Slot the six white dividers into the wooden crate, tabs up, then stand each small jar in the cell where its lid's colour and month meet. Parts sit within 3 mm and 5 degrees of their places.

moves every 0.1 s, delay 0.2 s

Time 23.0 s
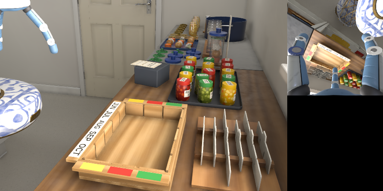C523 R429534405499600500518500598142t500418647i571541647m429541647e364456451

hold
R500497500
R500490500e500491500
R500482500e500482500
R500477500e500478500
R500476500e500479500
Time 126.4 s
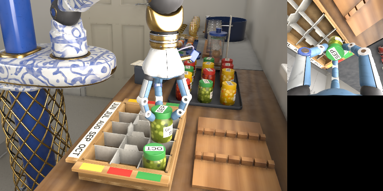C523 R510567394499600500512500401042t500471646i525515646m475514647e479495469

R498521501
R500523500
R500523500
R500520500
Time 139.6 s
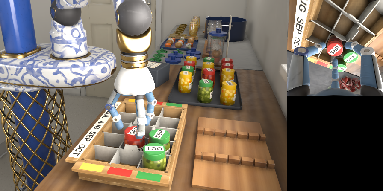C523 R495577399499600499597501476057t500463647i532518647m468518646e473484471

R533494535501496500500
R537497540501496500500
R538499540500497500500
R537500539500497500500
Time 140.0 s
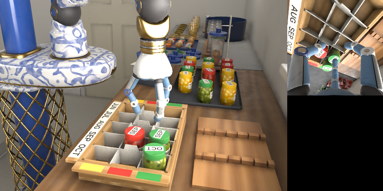C523 R508573412499600499598501481057t500463647i532518647m468518646e476479479

R537500539501496500500
R537500539501496500500
R537500539501496500500
R537500539500497500500e515502522
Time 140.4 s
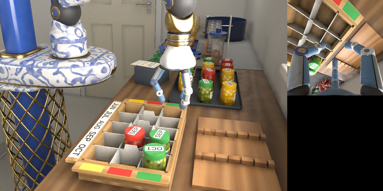C523 R524573429499600499599501486057t500463647i532518647m468518646e482476489

R537500539500497500500e515504522
R537500539501496500500e514506520
R536500539501496499500
R537500539500497499500
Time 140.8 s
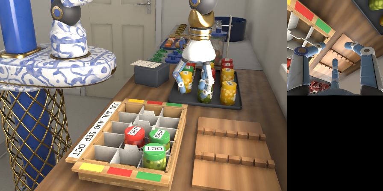C523 R541573446499600499600501491058t500463647i532518647m468518646e489477499

R537500539500497500500
R537500539500496500500
R537500539501496500500
R536500538501496499500
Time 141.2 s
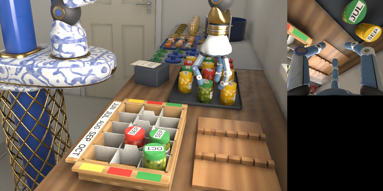C523 R558573463499600499600501496058t500463647i532518647m468518646e495481507

R534501535500497499500
R525502527500498500500
R516504518500498500500
R508503508
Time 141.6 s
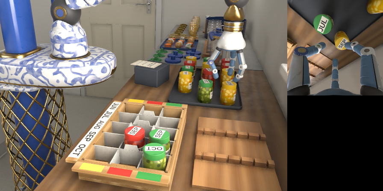C523 R573573479499600499600501501058t500463647i532518647m468518646e501489512

hold
hold
hold
R499506499
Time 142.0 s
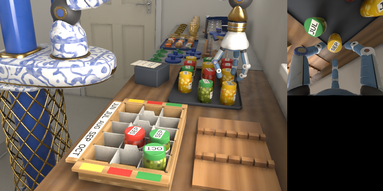C523 R576574482499600499600501502058t500463647i532518647m468518646e504493514

R499512499
R500516499
R500517499
R500516499
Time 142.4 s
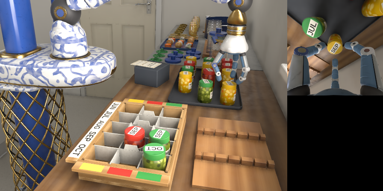C523 R576578482499600499600501502058t500463647i532518647m468518646e504493514

R499513500
R500507500
hold
hold
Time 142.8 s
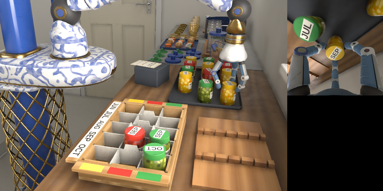C523 R576584482499600499600501502058t500463647i532518647m468518646e505496513

hold
Rt500505500i496497500m504498500
hold
Rt500505500i496498500m504498500
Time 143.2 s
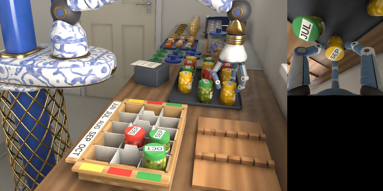C523 R576585482499600499600501502057t500463647i532518647m468518646e505497513

Rt500505500i496498500m504498500
Rt500501500i496498500m504498500
Ri500499500m504498500
Rt500505499i496497499m503498499
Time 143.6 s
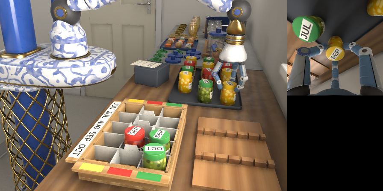C523 R576585482499600499600501502046t500469647i527516647m473516646e505496513

Rt500512496i488493495m511494496
Rt500518494i480489491m518489492
Rt500518493i479488490m520488491
R500494500
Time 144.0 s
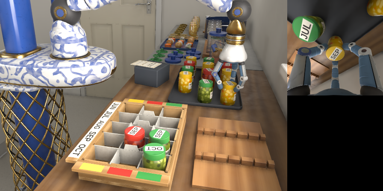C523 R576585482499600499600501502043t500471647i526515646m475515646e505496513

R500484500
R499471499t500516494
R498460499
R494457495
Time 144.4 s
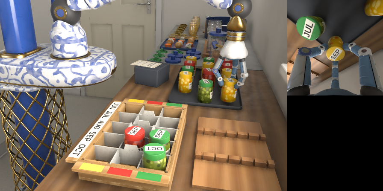C523 R576580482499600499600501502042t500471646i526515646m475515646e505495513

R486462489
R476473480501500500500
R467483472e482473495
R461491467
